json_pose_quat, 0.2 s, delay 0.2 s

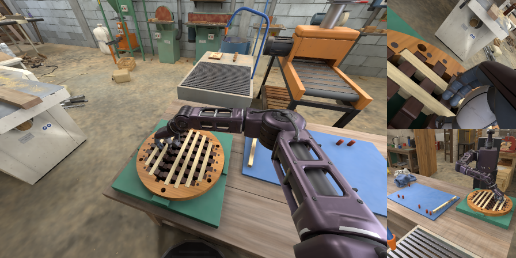R 491 129 77, 0 2 -100, 30 95 2, 22, tips 12 22 105, 20 57 106, 5 57 106, -8 36 47, -18 35 43. Base. Camera 133 0 536, 71 1 -70, 2 -100 0
{"arm": {"position": [0.491, 0.129, 0.077], "rotation": [0.003, -0.150, -0.989, -0.008], "gripper": 0.022, "thumb": [0.012, 0.022, 0.105], "index": [0.020, 0.057, 0.106], "middle": [0.005, 0.057, 0.106], "ring": [-0.008, 0.036, 0.047], "little": [-0.018, 0.035, 0.043]}, "base": [0.000, 0.000, 0.000]}

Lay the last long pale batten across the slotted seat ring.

{"arm": {"position": [0.499, 0.087, 0.092], "rotation": [0.003, -0.152, -0.988, -0.008], "gripper": 0.024, "thumb": [0.013, 0.021, 0.105], "index": [0.020, 0.056, 0.106], "middle": [0.005, 0.056, 0.106], "ring": [-0.008, 0.035, 0.050], "little": [-0.018, 0.034, 0.045]}}
